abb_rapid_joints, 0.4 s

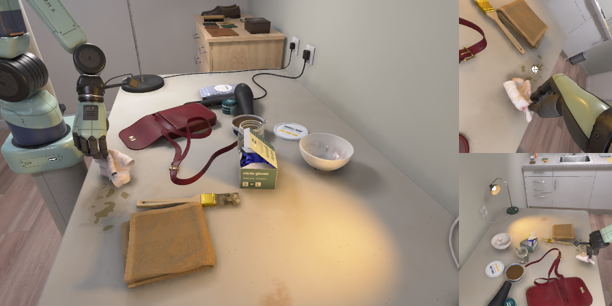R joints -73 8 -16 140 -49 35 100, 236 193 75, -17 -12 -98, 98 -10 -16, 0, tips 15 40 125, 22 52 126, 4 51 125, -13 47 121, -27 49 109. Camera 947 318 497, -79 27 -56, 32 95 0
MoveAbsJ [-72.8,7.7,-16.4,139.8,-48.8,35.2,100.5], vmax, fine, tool0;
g_MoveTo 0.0;
Set_thumb [15.1,39.5,125.1];
Set_index [22.3,51.9,126.1];
Set_middle [4.1,50.6,125.0];
Set_ring [-12.5,47.0,121.2];
Set_little [-27.4,48.7,109.3];

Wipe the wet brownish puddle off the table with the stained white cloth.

MoveAbsJ [-65.1,-0.6,-20.2,129.4,-38.5,44.4,73.9], vmax, fine, tool0;
Set_thumb [16.8,59.5,117.5];
Set_index [20.0,38.7,120.8];
Set_middle [3.9,46.6,122.7];
Set_ring [-12.5,46.9,121.1];
Set_little [-27.3,48.7,109.3];
